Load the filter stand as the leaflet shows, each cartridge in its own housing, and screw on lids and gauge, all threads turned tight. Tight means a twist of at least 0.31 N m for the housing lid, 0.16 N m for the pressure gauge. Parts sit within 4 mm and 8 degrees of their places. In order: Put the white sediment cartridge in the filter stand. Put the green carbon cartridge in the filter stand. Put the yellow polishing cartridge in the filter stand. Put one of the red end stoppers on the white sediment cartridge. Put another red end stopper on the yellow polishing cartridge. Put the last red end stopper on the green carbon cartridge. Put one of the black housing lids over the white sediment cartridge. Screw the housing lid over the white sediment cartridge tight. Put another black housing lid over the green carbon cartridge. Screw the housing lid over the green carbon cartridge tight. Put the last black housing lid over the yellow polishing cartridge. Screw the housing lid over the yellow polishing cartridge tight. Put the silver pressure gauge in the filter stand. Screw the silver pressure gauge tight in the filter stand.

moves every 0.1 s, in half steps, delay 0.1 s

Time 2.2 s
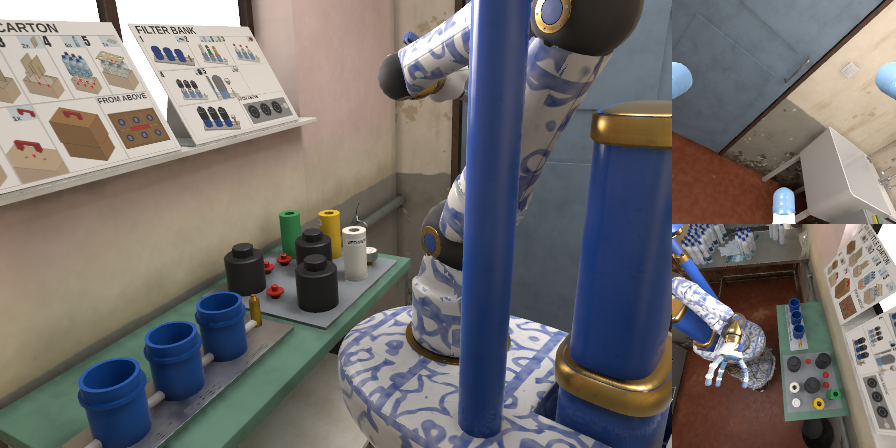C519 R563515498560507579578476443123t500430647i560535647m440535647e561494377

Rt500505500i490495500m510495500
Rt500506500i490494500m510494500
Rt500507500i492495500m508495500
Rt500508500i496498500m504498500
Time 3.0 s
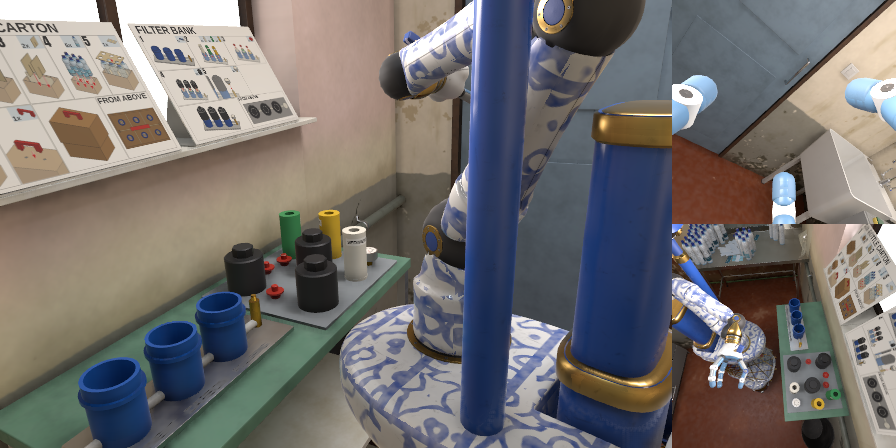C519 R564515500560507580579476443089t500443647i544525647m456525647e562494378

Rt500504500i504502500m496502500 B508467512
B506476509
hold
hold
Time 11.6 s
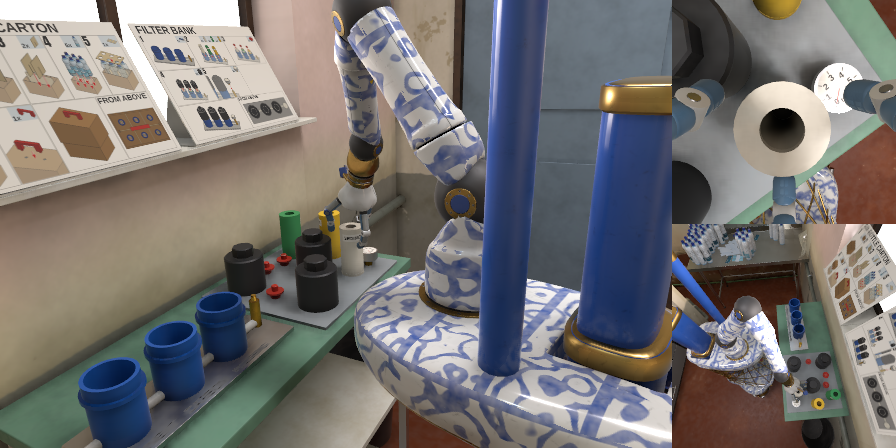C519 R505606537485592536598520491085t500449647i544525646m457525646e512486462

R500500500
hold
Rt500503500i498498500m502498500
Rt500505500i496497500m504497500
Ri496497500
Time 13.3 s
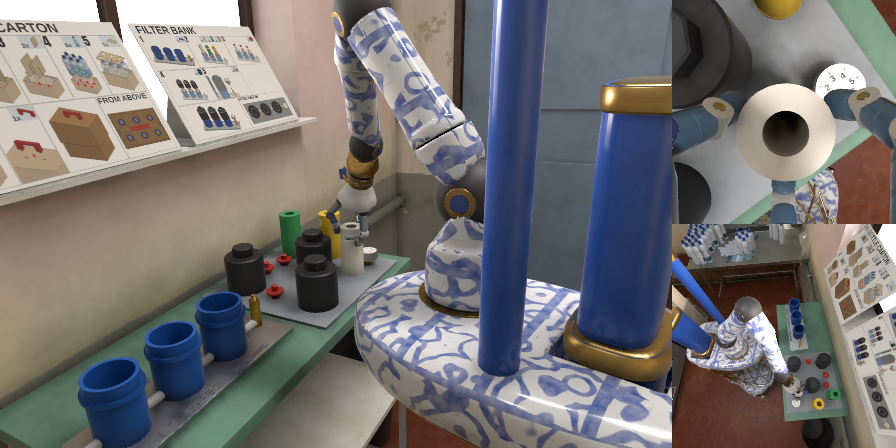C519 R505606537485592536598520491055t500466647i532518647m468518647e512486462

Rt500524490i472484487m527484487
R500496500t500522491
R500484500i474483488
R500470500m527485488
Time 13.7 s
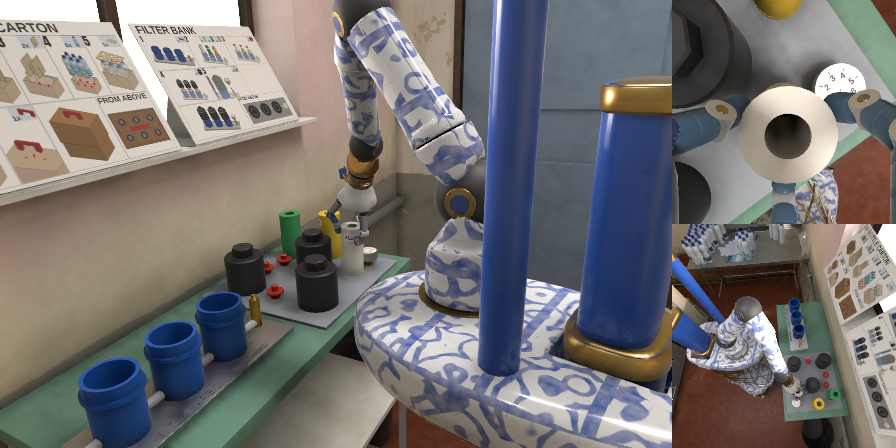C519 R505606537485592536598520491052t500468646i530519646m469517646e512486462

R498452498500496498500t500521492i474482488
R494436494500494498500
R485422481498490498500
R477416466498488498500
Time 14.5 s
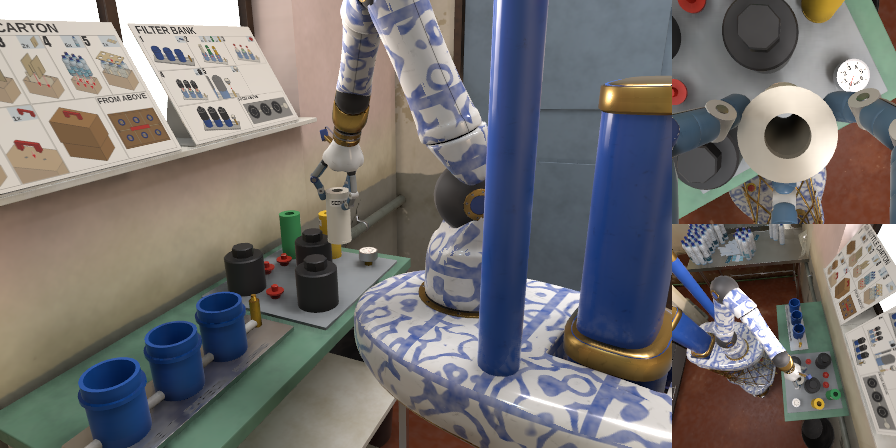C519 R496579524482593532598517506052t500468646i531519646m470518646e520476439

R439476413494474496500e526490446
R435484409494474496500e526492454
R437490409496474496500e521496460
R437492407496472496500e517498463
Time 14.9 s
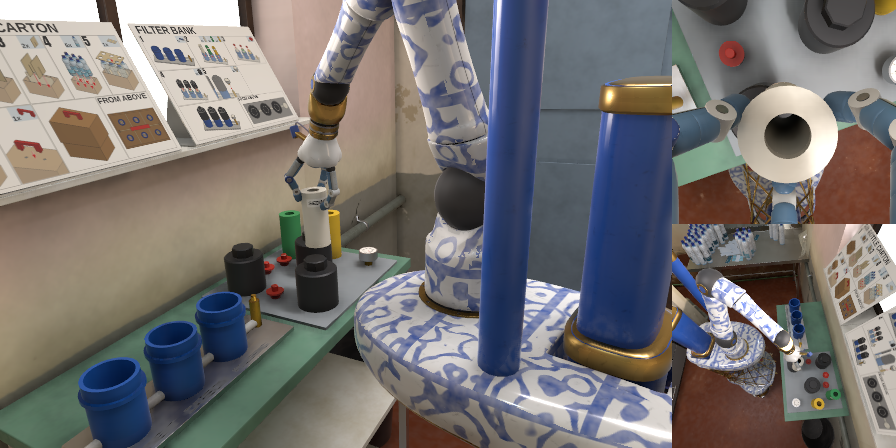C519 R483574505480595526596514524052t500468646i531519646m470518646e527473427

R437494409496470498500
R437494409494470498500
R437494409494470498500
R437494407496470500500
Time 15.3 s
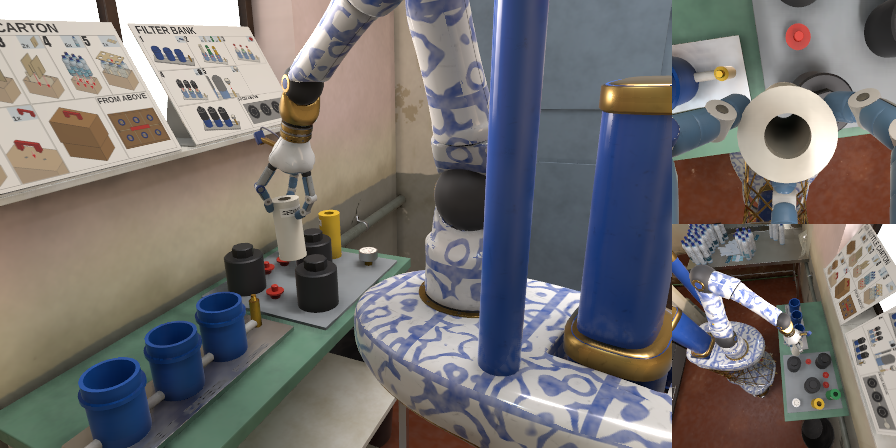C519 R470573485478596519589512543052t500468646i531519646m470518646e529473419

R437494409496468500500
R437494409496468500500
R435494409496468502500
R437492407496468502500
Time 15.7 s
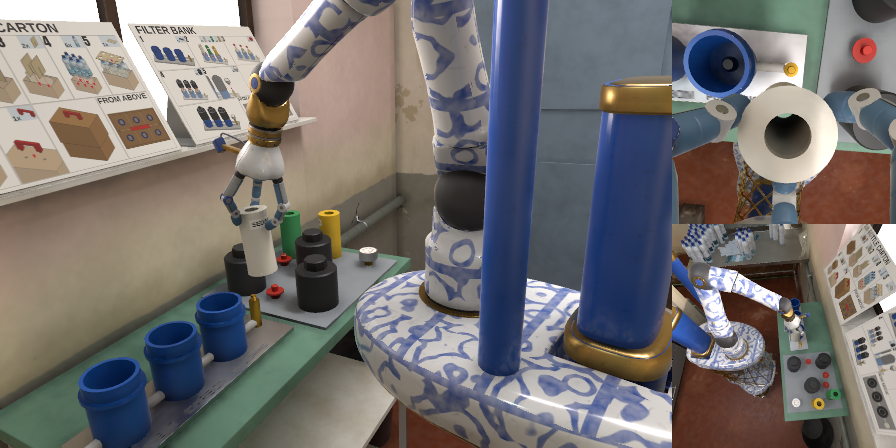C519 R457572466475596512577512562052t500468646i531519646m470518646e530474414

R437492409498470502500
R437494409498470504500
R437494409498472504500
R439494409498472504500
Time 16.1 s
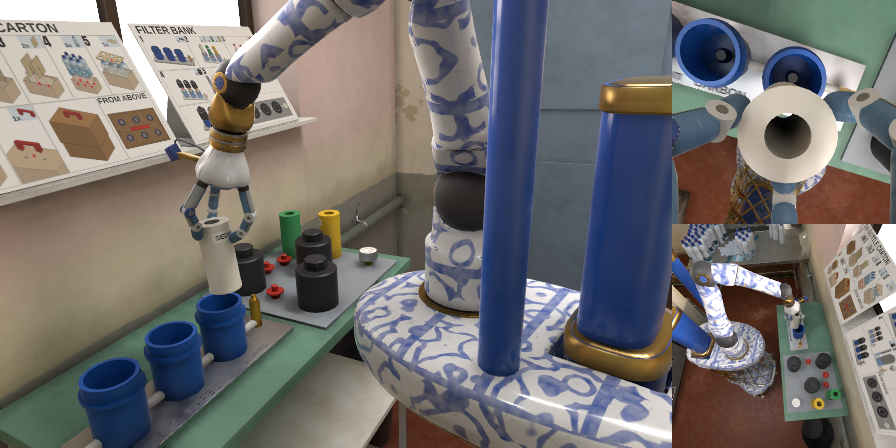C519 R443570446472596506562513578052t500468646i531519646m470518646e528475410

R437494407498472504500
R437494409498474504500
R437496409498476504500i474481487m527486488
R437498409498478504500
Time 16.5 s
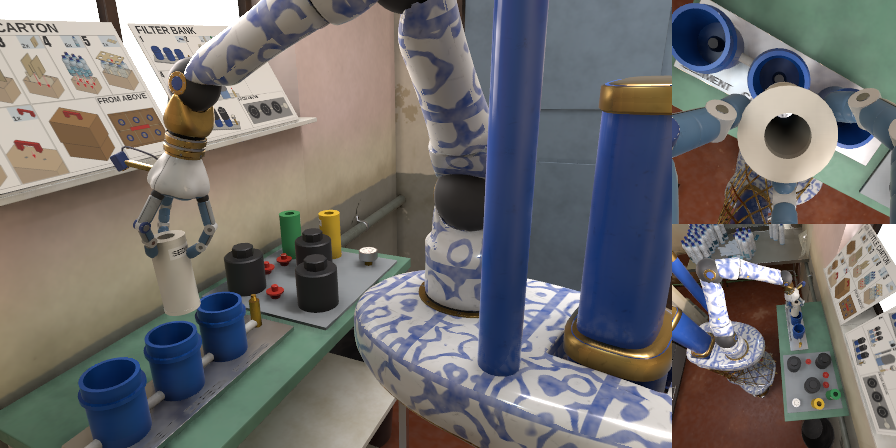C519 R430569426470595500546515588052t500468646i531519646m470518646e522479404

R437500409498480506500
R441502411498480506500
R448508424498484504500
R457516438498488504500e470530472
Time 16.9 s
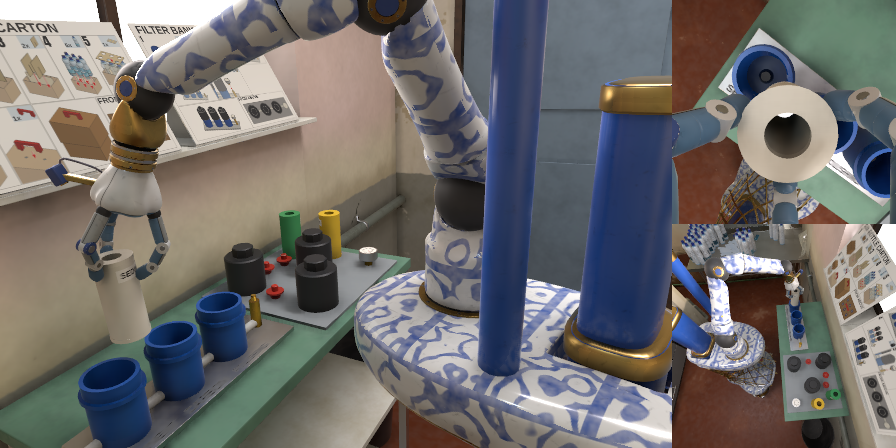C519 R417569407468595495532516593052t500468646i531518646m471518646e515484398

R473524460e478524478
R487530481500496502500
R496520496
Ri473483487m526484488
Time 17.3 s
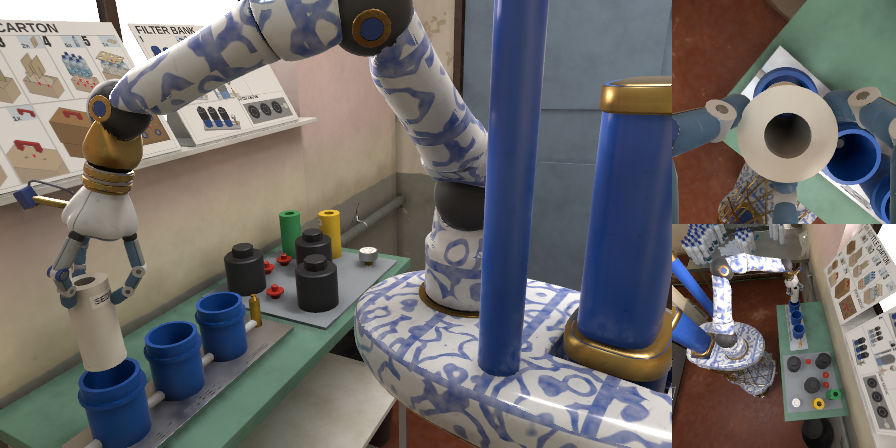C519 R413574400468594493528516595052t500468646i531518646m471518646e510490393

R500500500
hold
R500502500
R502512502500500502500
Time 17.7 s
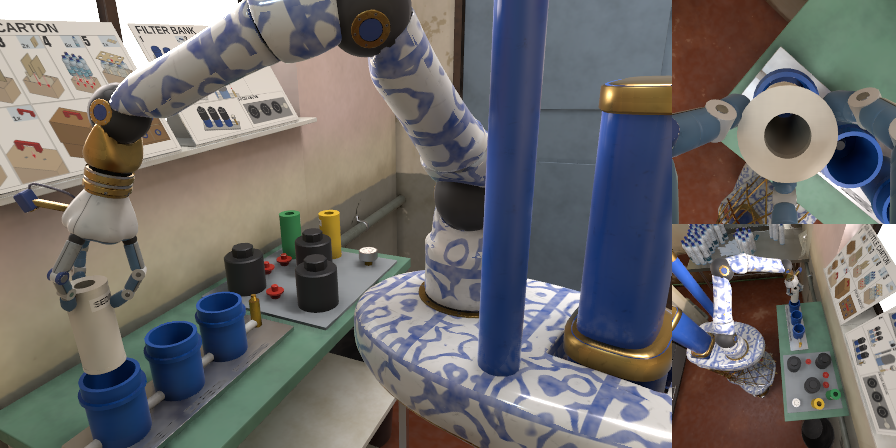C519 R412575400468594493528517595052t500468646i531518646m470518646e509490393

R504526504500500504500
R504540504
R504548502
R502556502
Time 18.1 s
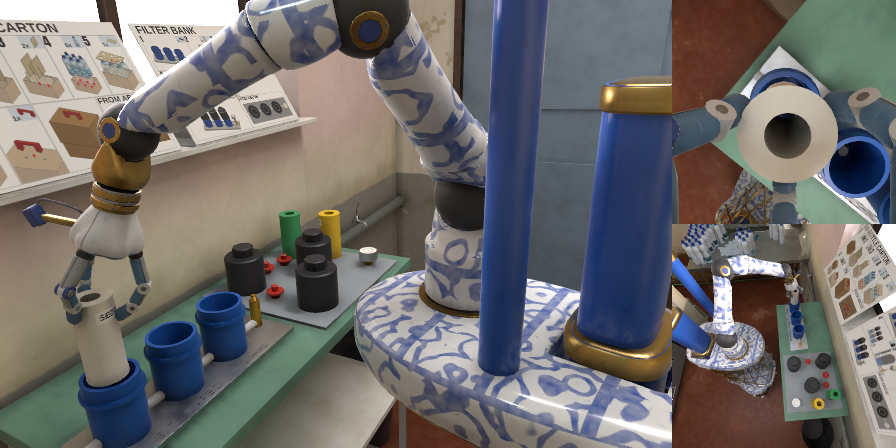C519 R413581400466594493527517595052t500468646i531518646m470518646e509490393

R502560502
R500558500
R500552500
R500544500
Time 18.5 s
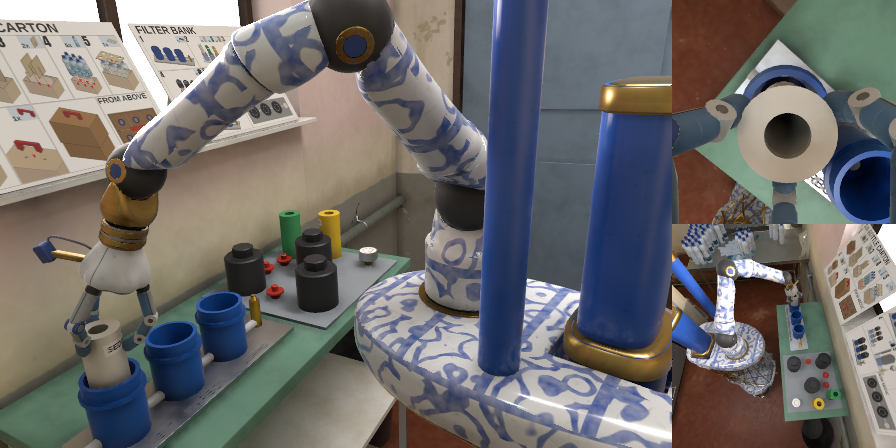C519 R413593401466594493527517595052t500468646i531518646m470518646e504494392

R502536502
R502526500
R500516500
R500508500
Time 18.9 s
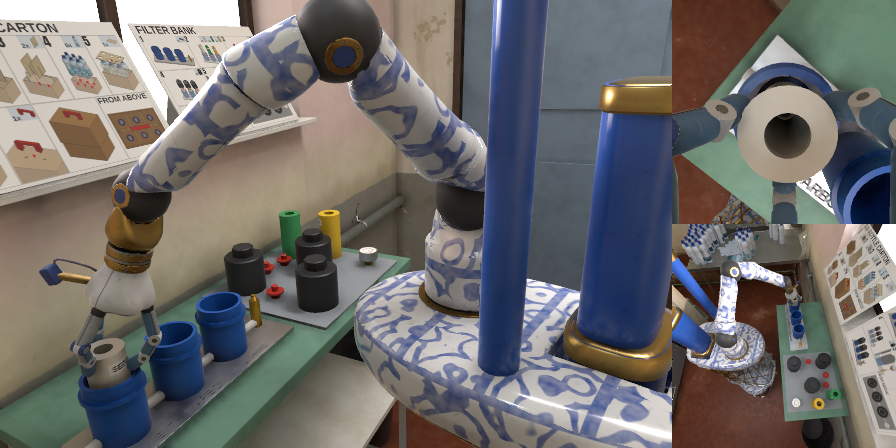C519 R413601401466594493527517595052t500468646i531518646m470518646e501497392

hold
hold
R500500500
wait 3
Rt500518494i477485490m523487490
Rt500508498i490493497m510494497
Rt500499500i500500501m499500500
Ri501500500m499501500
Rt500499500i501501500m499501500
Rt500499500i501501500m499501500
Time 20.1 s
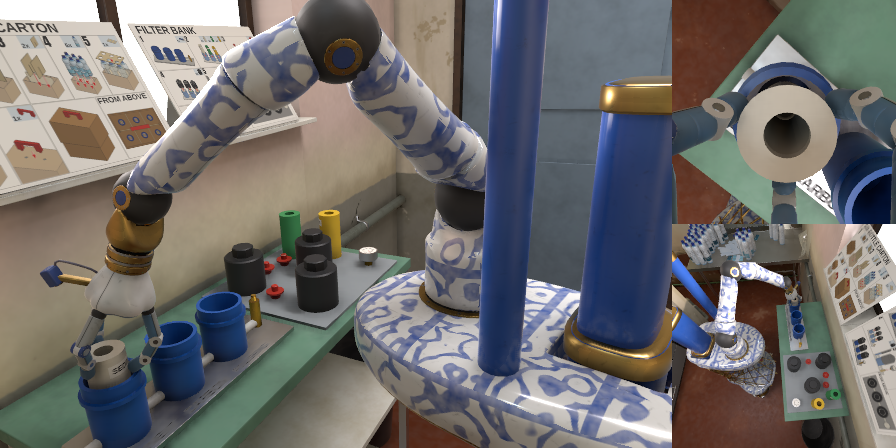C519 R413601401466594493527517595057t500465647i533520647m468519646e501497393

Rt500495500i503502500m496502500
Rt500487500i508505500m490505500
Rt500484500i512507500m486508500
Ri509505500m485509500
Rm484509500
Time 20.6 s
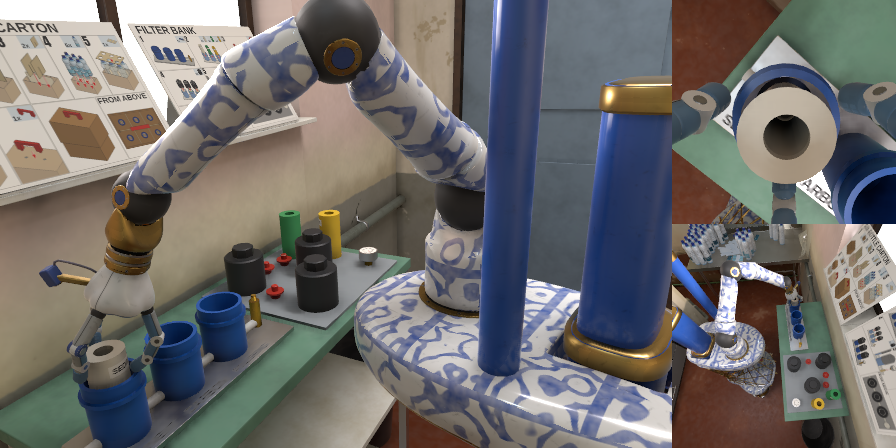C519 R413601401466594493527517595077t500451647i542525647m464521646e501497392

Rm483509500
Rm483509500
Rm484509500
Rm484509500
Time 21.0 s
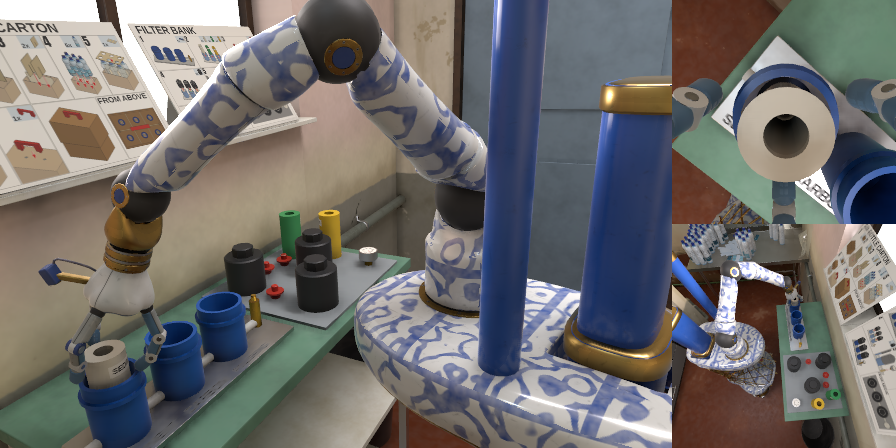C519 R413601401466594493527517595086t500448647i545526647m457524645e501497392

R500488500m497502501
R502468502502500502500m507496501
R505454512506504506500m509495501
R510448527513508513500m507496500
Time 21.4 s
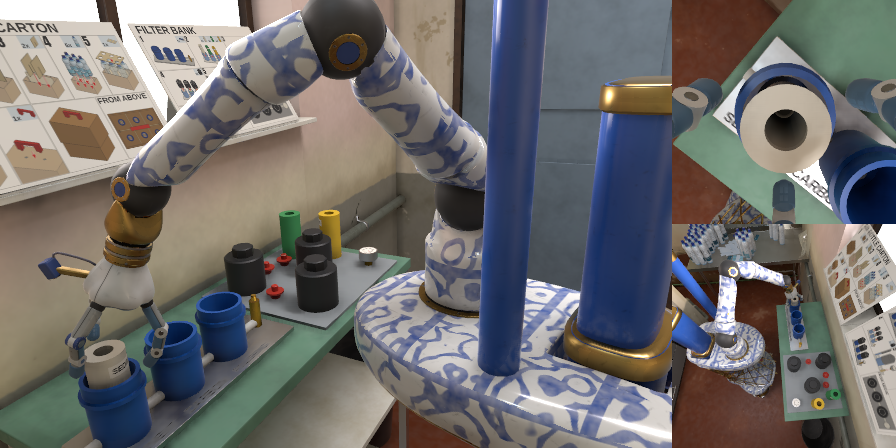C519 R413597401465593494528516595092t500448647i545526647m450529647e502496392

R522454556521514520500
R532468583526518524500
R536480603526522520500
R537486615521526514500
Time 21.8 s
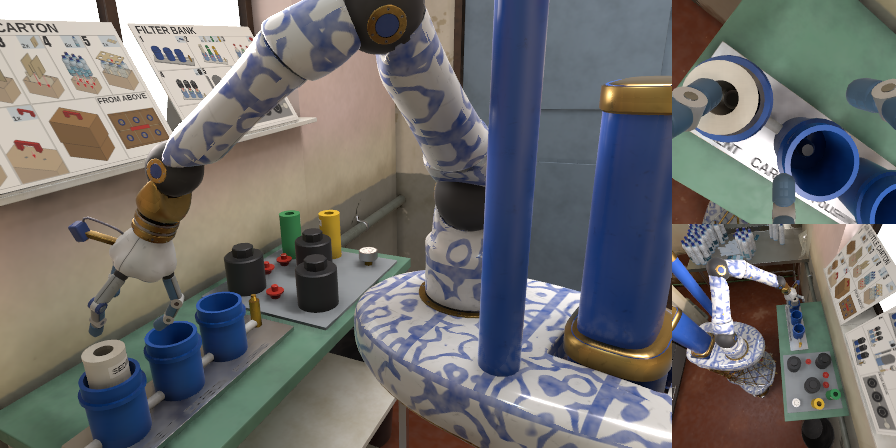C519 R418589415452587512536507593088t500448647i545526647m455526646e512489391

R538492621514526505500
R538496623506526500500
R538498623502528498500
R538498621502530496500
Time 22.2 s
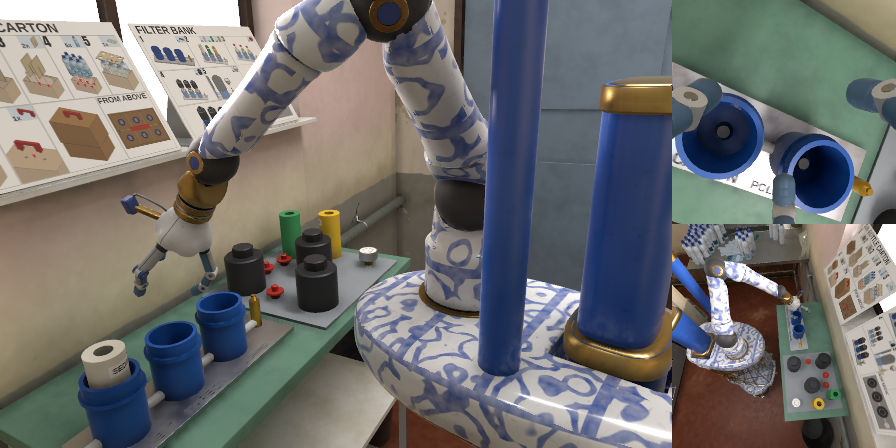C519 R426587441453584527553502585088t500448647i545526647m455526646e515486394

R538498621500530498500
R538498621500532500500
R538498621500532500500
R539498619502532500500
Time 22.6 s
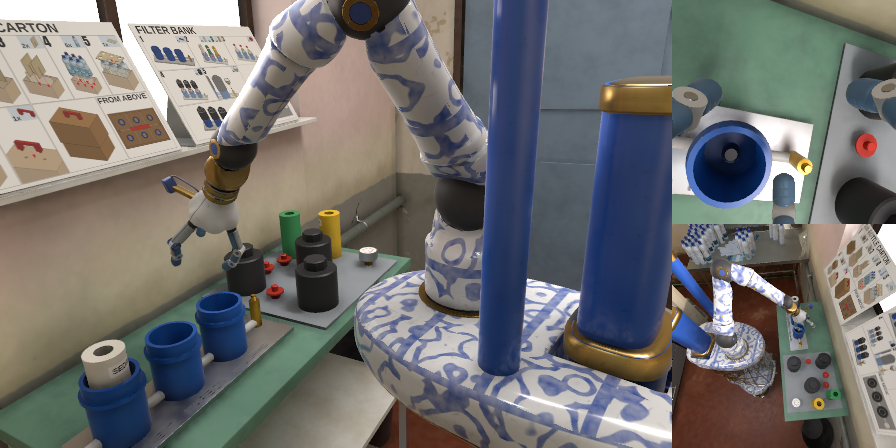C519 R433587465460584536568502573088t500448647i545526647m455526646e510485402

R539498619502532500500
R538498621502532500500
R538498621502530502500
R539498619502530502500
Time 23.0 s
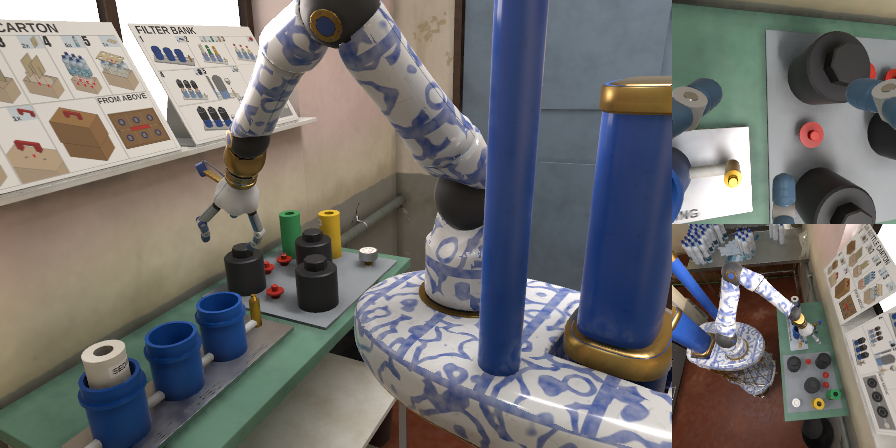C519 R443586494470584545585502553088t500448647i545526647m455526646e502487410

R539498619504530502500
R539498619504530502500
R538498621504528504500e459530559
R538496621504526504500
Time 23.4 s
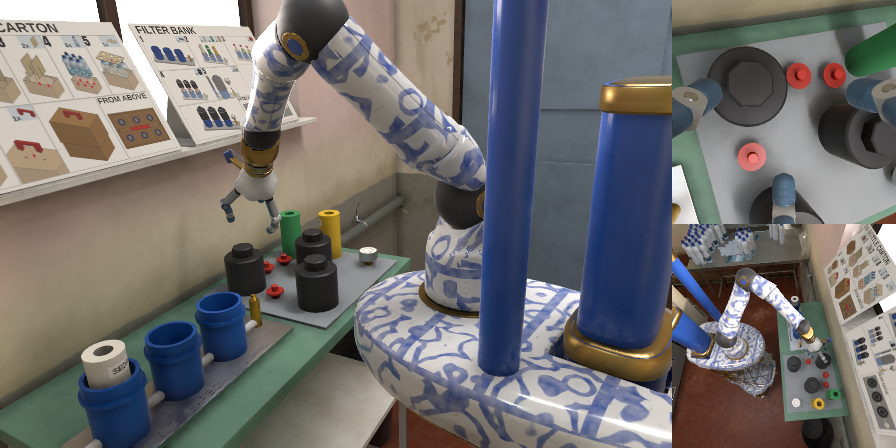C519 R451586520480583552595503533088t500448647i545526647m455526646e494492422

R539496619502524504500
R539500619500522506500
R537504615495516512500
R536504607490512519500
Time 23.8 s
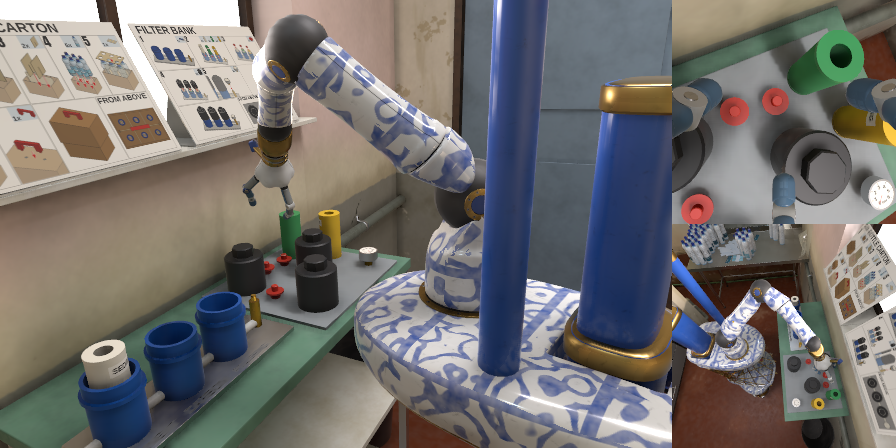C519 R459586546486583554599507516088t500448647i545526647m455526646e487499438

R533508593488506523500
R526514576488502523500
R516520551492500519500
R508526527495498514500
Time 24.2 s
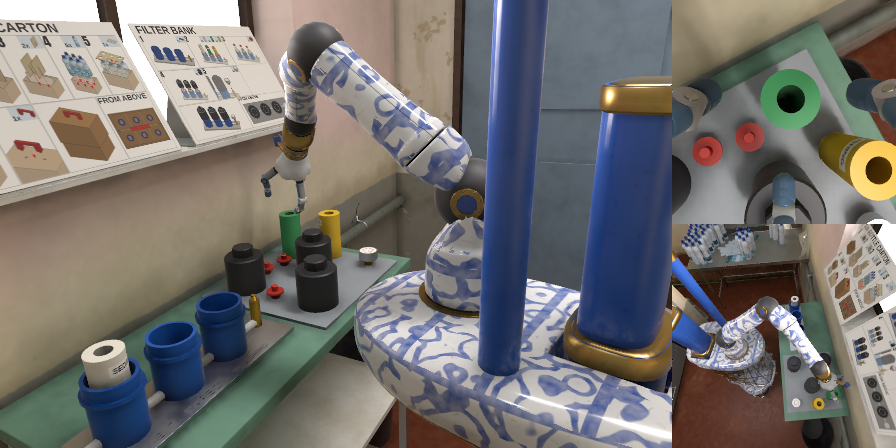C519 R466589565476584548597522509088t500448647i545526647m455526646e493500461

R503518508
hold
R498500498500500502500
hold
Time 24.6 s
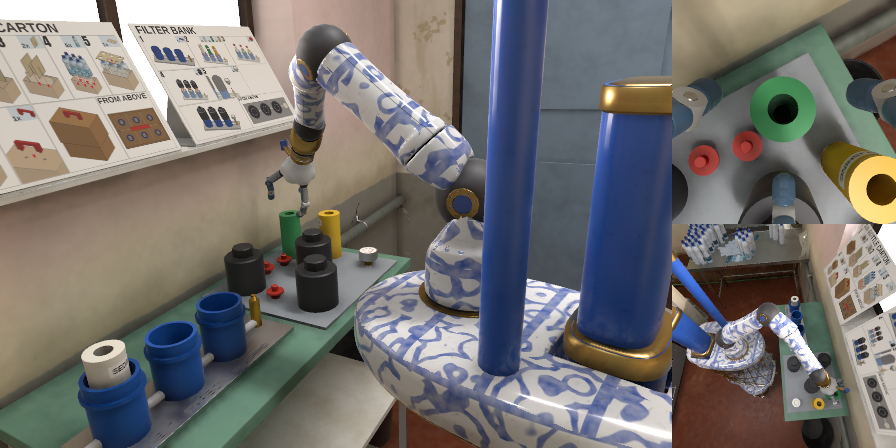C519 R466592567472584547596527510088t500448647i545526647m455526646e496501467

R500502500
R500514502
R498530504e489518511
R495542508
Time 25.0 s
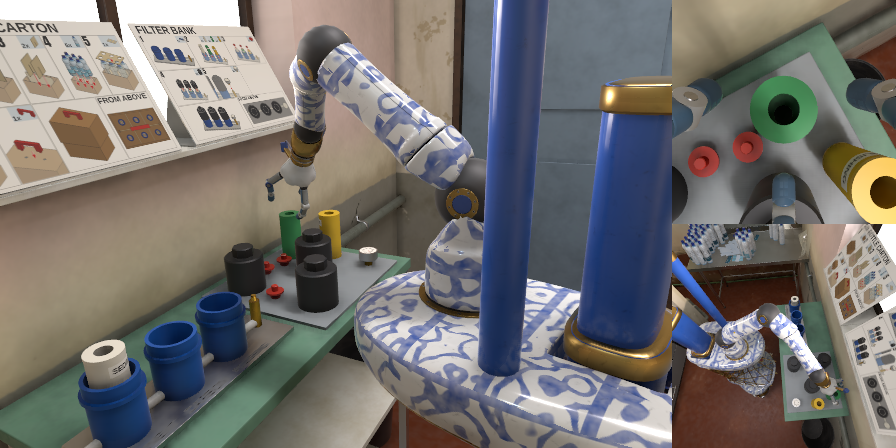C519 R466594567471584546596527509088t500448647i545526647m455526646e496501468

R495546508
R497542508
R495536508
R496528506
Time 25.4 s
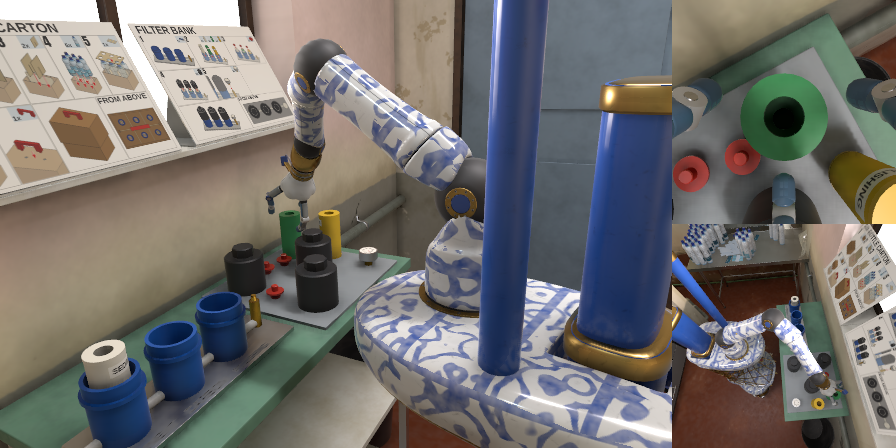C519 R465604569472584546596527509088t500448647i545526647m455526646e494506472

R498522504
R500512502
hold
hold
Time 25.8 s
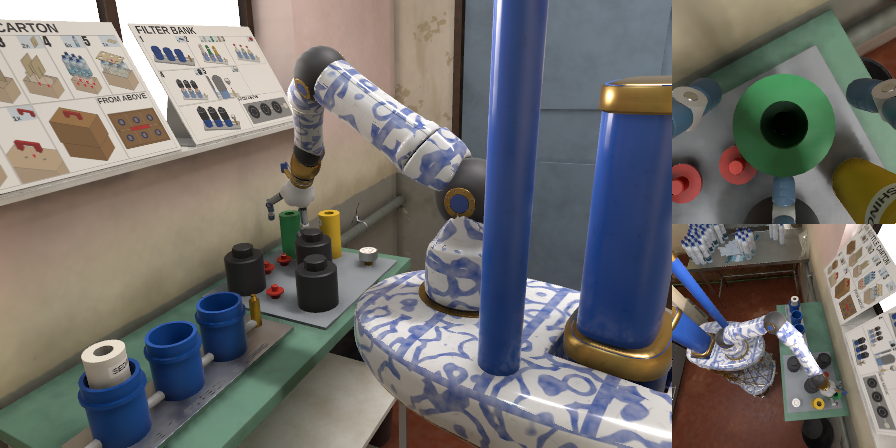C519 R464608570472584546596527509088t500448647i545526647m455526646e494509474

Rt500501500i499499500m502499500
Rt500505500i496497500m505498500
Rm504498500
Rt500505500i496498500m504497500
Rt500505500i496498500m504497500
Rt500505500i496498500m504497500
